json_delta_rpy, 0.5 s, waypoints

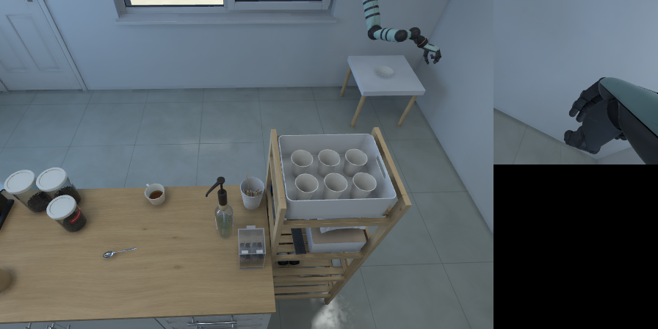R -100 -648 981, -6 -40 -91, 53 -79 31, 23, tips 14 28 124, 22 66 125, 5 66 125, -11 40 66, -27 38 60. Base. Camera -2261 -979 2142, 46 42 -78, 69 -73 1

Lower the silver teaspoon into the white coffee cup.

{"arm": {"position": {"x": -0.4, "y": -0.7, "z": 0.4}, "thumb": {"thumb_x": 0.1, "thumb_y": -0.7, "thumb_z": -0.8}, "index": {"index_x": 0.4, "index_y": 0.2, "index_z": 0.5}, "middle": {"middle_x": 0.0, "middle_y": -0.2, "middle_z": -0.1}, "ring": {"ring_x": -0.2, "ring_y": -0.3, "ring_z": -0.2}, "little": {"little_x": -0.3, "little_y": -0.1, "little_z": 0.1}}, "base": {"forward": -74.5, "left": -61.1, "turn_left": -10.8}}
